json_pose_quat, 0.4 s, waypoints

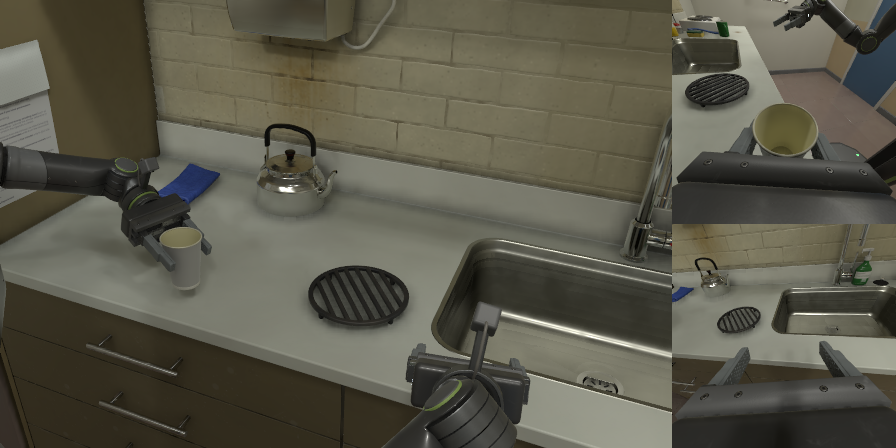R 627 -43 155, 52 75 -41, 82 -57 0, 100. L 372 425 93, 39 -84 -38, -91 -42 0, 64. Camera 255 -524 661, 34 81 -48, 93 -37 2
{"right": {"position": [0.627, -0.043, 0.155], "rotation": [0.252, -0.744, -0.386, -0.483], "gripper": 0.100}, "left": {"position": [0.372, 0.425, 0.093], "rotation": [0.300, 0.699, -0.447, 0.471], "gripper": 0.064}}

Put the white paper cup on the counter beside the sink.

{"left": {"position": [0.475, 0.321, 0.120], "rotation": [0.250, 0.744, -0.368, 0.499]}}
